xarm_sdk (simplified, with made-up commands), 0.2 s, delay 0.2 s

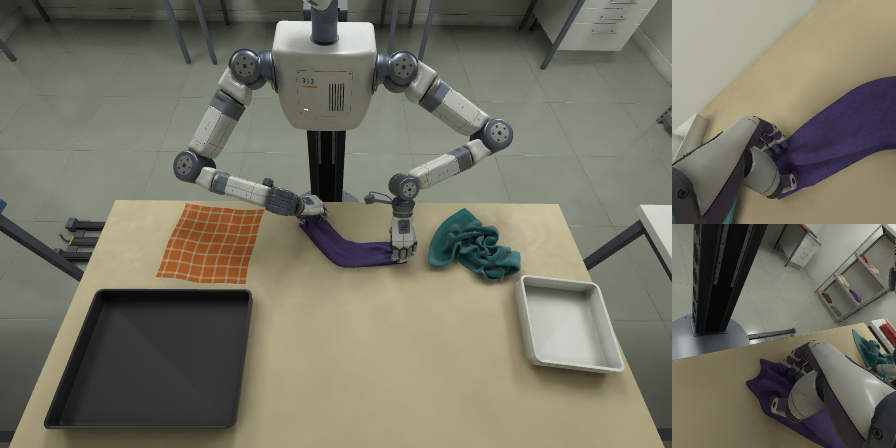R 354 -49 20, 1 0 -100, -63 78 0, 38, tips 15 21 124, 21 73 126, 4 73 126, -12 74 122, -28 76 109. L 476 228 19, 0 0 -100, -100 -8 0, 38, tips 15 -21 124, 21 -73 125, 4 -73 125, -12 -73 122, -27 -76 109. Base. Camera 1002 24 992, -54 1 -84, 0 100 2
right.set_servo_cartesian([353.7, -48.6, 19.6, -179.9, 0.3, -141.3])
right.set_gripper_position(334)
right.move_thumb(15.1, 20.7, 124.5)
right.move_index(20.7, 73.4, 126.0)
right.move_middle(3.6, 73.4, 125.6)
right.move_ring(-12.5, 74.0, 122.1)
right.move_little(-27.9, 76.0, 109.5)
left.set_servo_cartesian([476.5, 227.9, 19.5, 179.9, -0.2, -85.1])
left.set_gripper_position(333)
left.move_thumb(14.6, -20.6, 124.4)
left.move_index(21.3, -73.3, 125.2)
left.move_middle(3.8, -73.2, 125.2)
left.move_ring(-12.2, -73.4, 121.6)
left.move_little(-27.5, -75.9, 109.3)
base.move(0.0, 0.0, 0.0)

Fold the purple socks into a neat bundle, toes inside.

right.set_servo_cartesian([353.7, -48.6, 29.1, -179.9, 0.3, -141.3])
right.set_gripper_position(409)
right.move_thumb(15.1, 15.9, 124.5)
right.move_index(20.7, 77.3, 126.0)
right.move_middle(3.5, 77.7, 125.6)
right.move_ring(-12.5, 78.2, 122.1)
right.move_little(-27.9, 79.9, 109.5)
left.set_servo_cartesian([476.5, 227.9, 28.9, 179.9, -0.2, -85.1])
left.set_gripper_position(408)
left.move_thumb(14.5, -15.8, 124.3)
left.move_index(21.3, -77.2, 125.2)
left.move_middle(3.8, -77.2, 125.2)
left.move_ring(-12.3, -77.4, 121.6)
left.move_little(-27.5, -79.8, 109.3)
base.move(0.0, -0.2, 0.0)
